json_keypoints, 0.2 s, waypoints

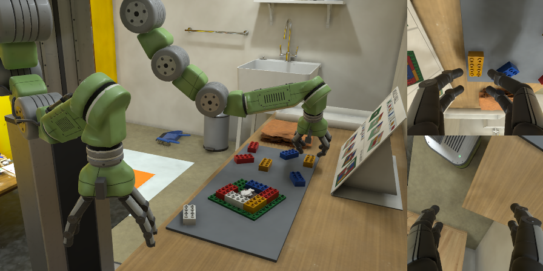R 431 -282 927, 0 0 -100, 82 57 0, 126, tips 18 -74 147, 18 74 147, -18 74 147, -18 -74 147. L 550 509 867, -8 45 -89, -99 -16 0, 44, tips 18 30 146, 18 -30 147, -18 -30 146, -18 30 147. Base. Camera 880 -659 1333, -52 78 -35, 83 56 2
{"right": {"points": [431.1, -281.5, 1047.0, 371.1, -323.5, 927.2, 490.7, -239.6, 926.9], "thumb": [18.4, -73.8, 146.7], "index": [18.4, 73.7, 146.7], "middle": [-18.4, 73.7, 146.7], "ring": [-18.4, -73.7, 146.7]}, "left": {"points": [558.9, 455.0, 973.9, 518.3, 503.9, 867.2, 581.2, 514.4, 867.2], "thumb": [18.4, 29.9, 146.5], "index": [18.4, -29.8, 146.6], "middle": [-18.4, -29.5, 146.3], "ring": [-18.4, 29.7, 146.8]}, "base": [0.0, 0.0, 0.000]}

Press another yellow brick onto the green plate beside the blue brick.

{"right": {"points": [431.2, -281.7, 1046.9, 371.2, -323.6, 927.0, 490.7, -239.7, 926.8]}, "left": {"points": [556.9, 459.0, 956.4, 521.2, 507.6, 849.2, 574.2, 516.9, 849.3], "thumb": [18.4, 24.9, 146.5], "index": [18.4, -24.8, 146.6], "middle": [-18.4, -24.5, 146.3], "ring": [-18.4, 24.7, 146.8]}}
